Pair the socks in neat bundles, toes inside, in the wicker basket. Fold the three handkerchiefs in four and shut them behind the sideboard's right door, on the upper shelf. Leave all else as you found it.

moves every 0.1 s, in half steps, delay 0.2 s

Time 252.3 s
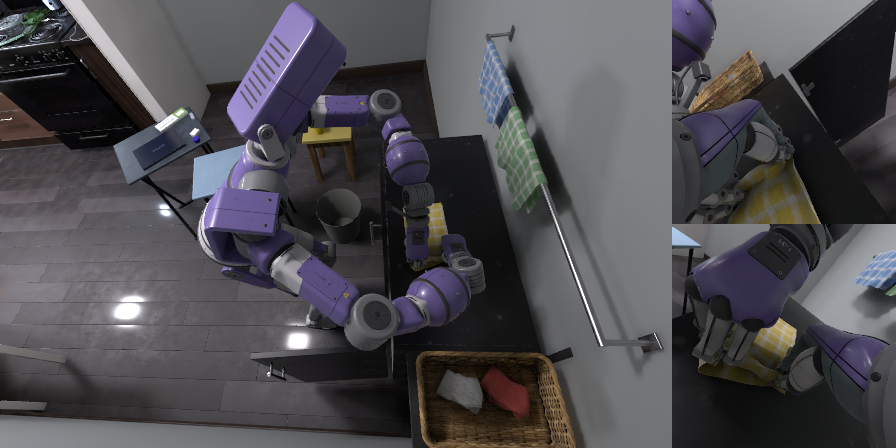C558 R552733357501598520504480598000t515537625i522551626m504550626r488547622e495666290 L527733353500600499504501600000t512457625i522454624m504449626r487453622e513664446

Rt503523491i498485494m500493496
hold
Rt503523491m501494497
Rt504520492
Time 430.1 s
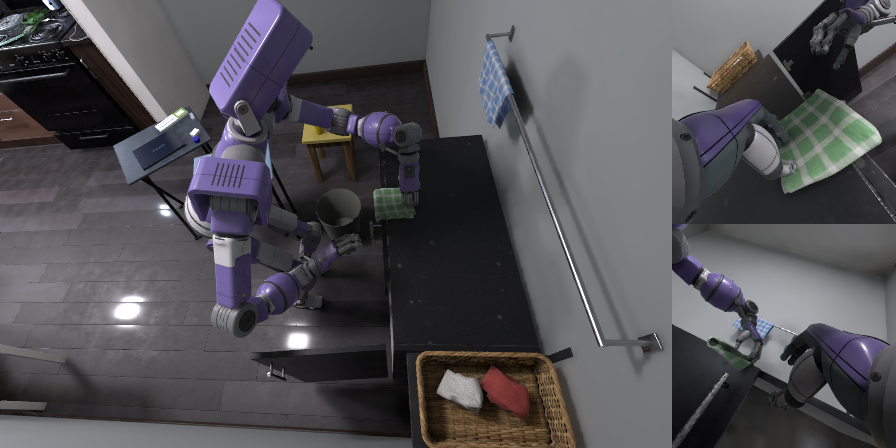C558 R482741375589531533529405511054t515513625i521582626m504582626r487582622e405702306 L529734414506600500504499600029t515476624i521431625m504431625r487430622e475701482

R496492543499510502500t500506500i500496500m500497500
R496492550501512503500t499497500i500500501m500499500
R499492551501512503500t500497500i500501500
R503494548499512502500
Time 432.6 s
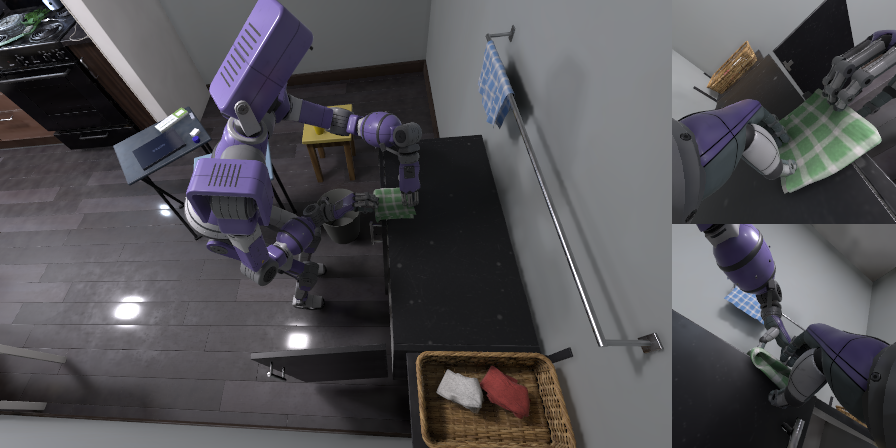C558 R499739412593536497536407498050t515514624i521579625m504579625r488580622e405728353 L529734414506600500504500600030t515476624i521430625m504431625r487430622e475701483

R522498498
R523498500
R520498499 Li501499500
R513492499
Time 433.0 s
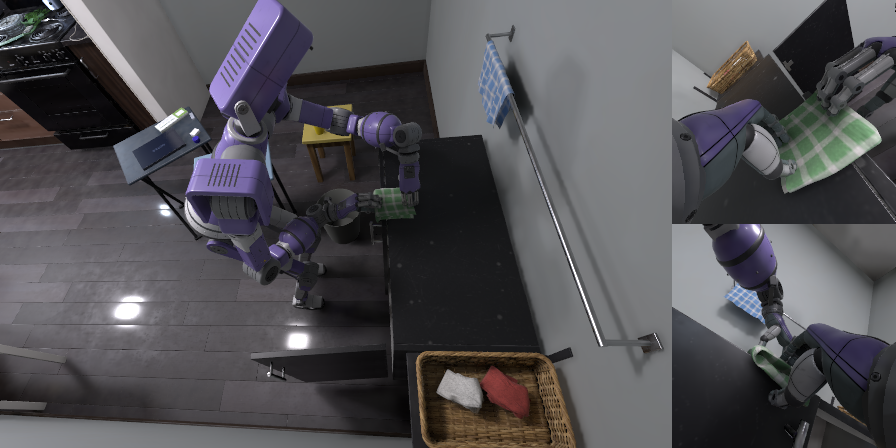C558 R504739412593536497536407498050t515514624i521579625m504579625r488580622e408729354 L529734414506600500504500600030t515476624i521430625m504431625r487430622e475701483

R509482499
R506478500 Li500499500
R503478499
R500478500
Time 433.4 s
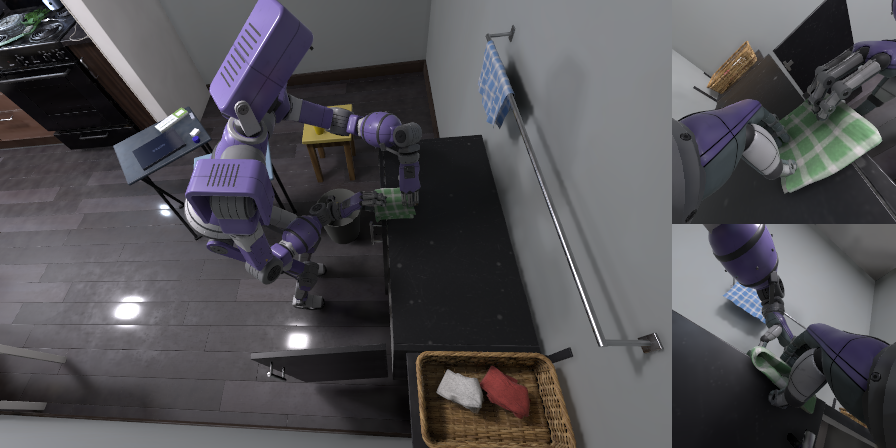C558 R506736412593536497536407498050t515514624i521579625m504579625r488580622e408729354 L529734414506600500504500600030t515476624i522430625m504431625r487430622e475701483

R500476500
R500478500 Lt500500501i500500501
R500484500
R500490500
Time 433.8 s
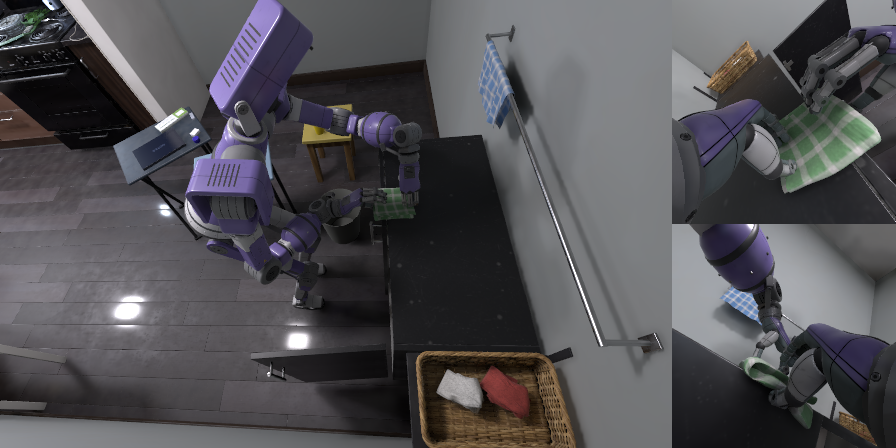C558 R506731412593536497536407498050t515514624i521579625m504579625r488580622e407729354 L529734414506600500504500600030t515476624i521430625m504431625r487430622e475701483

Lt499500500
hold
hold
Rt500504500i500497500m500497500r500496500
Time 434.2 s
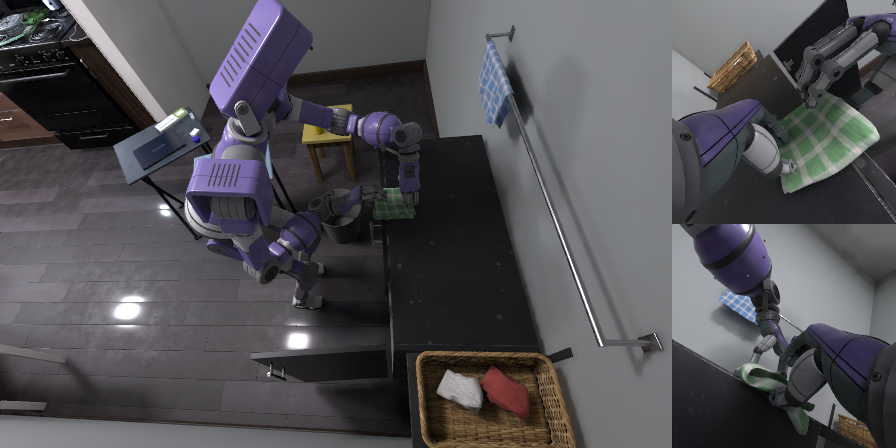C558 R506730412593536497536407498050t515514624i521579625m504579625r488580622e407729354 L529733414506600500504500600029t515476625i521431626m504431625r487430622e475701483

Rt500505500i500495500m500495500r500495500
Rt500505500i500495500r500495500
Rt500504500i500495500m500495500r500495500 Lt500501499i499499499
Rt500504500i500495500m500495500r500495500
R503500499t500504500i500495500m500495500r500495500
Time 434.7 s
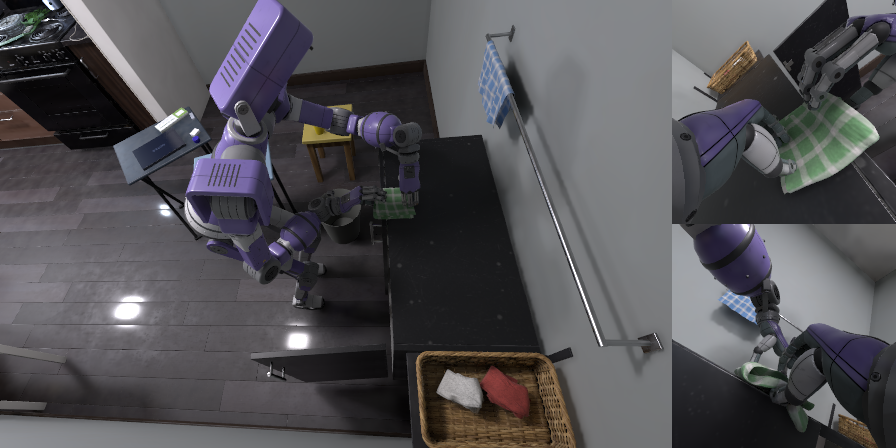C558 R506730412593536497536407498039t515519624i521573625m504572625r488573622e407729354 L529734414506600500504500600030t515476624i521431625m504431625r487430622e475701483

Rt500504500i500495500m500495500r500495500 Lt501500500i500499500
Rt500504500i500495500m500495500r500495500 Lt501497500i501500500m500501500r500505500
Rt500504500i500495500m500495500r500495500 Lt501491499i500504500m500502500
Rt500505500i500495500m500495500r500494500 Lt501486497i500507499m500504499
